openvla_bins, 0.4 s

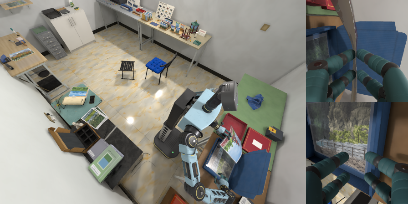R 577 652 945, 33 3 94, -53 83 16, 23, tips 18 -20 131, 19 19 131, -19 19 131, -19 -19 131. L 717 335 1034, 74 67 -10, 21 -37 -91, 0, tips 19 6 133, 19 -9 132, -19 -9 132, -19 6 132. Base. Camera 1224, 4 -51 -86

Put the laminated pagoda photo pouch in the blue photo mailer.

88 133 119 108 116 140 52 128 128 128 128 128 128 128 128 128 128 128 128 97 165 117 136 121 133 0 128 128 128 128 128 128 128 128 128 128 128 128 128 128 128
